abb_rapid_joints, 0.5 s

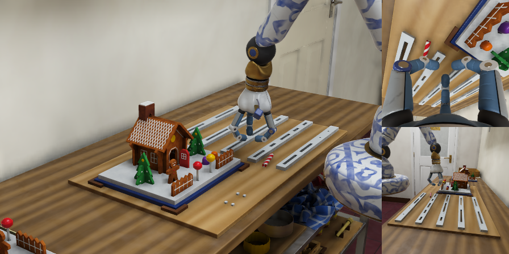R joints -10 25 -27 127 15 26 -10, 422 -113 862, 7 -10 -99, 94 -32 9, 27, tips 0 -21 133, 19 11 133, -18 11 133. Torso joints 513. Camera 314 1274 1397, 18 -92 -34, -98 -20 1
MoveAbsJ [-9.5,24.6,-27.4,127.2,15.4,26.3,-9.7], vmax, fine, tool0;
g_MoveTo 26.8;
Set_thumb [0.0,-21.4,132.8];
Set_index [18.7,10.6,132.6];
Set_middle [-18.4,10.8,132.6];
Set_torso [513.5];

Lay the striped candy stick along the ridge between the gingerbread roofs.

MoveAbsJ [-2.2,26.0,-21.6,137.1,15.9,11.8,-19.1], vmax, fine, tool0;
g_MoveTo 26.5;
Set_thumb [0.0,-21.8,133.0];
Set_index [19.0,10.6,132.7];
Set_middle [-18.3,10.7,132.7];
